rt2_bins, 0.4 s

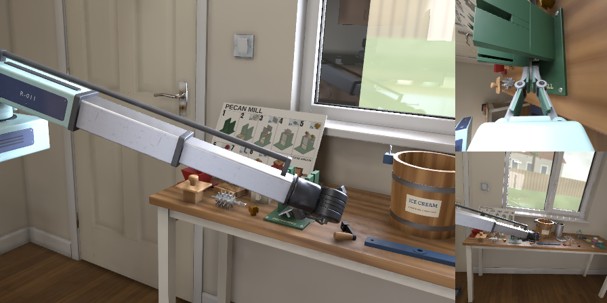R 426 -784 51, 73 56 -40, -3 -56 -83, 3. Base. Camera -742 -1102 540, 87 41 -26, 43 -90 3

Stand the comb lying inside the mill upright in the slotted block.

0 100 139 147 73 131 131 255 128 128 128
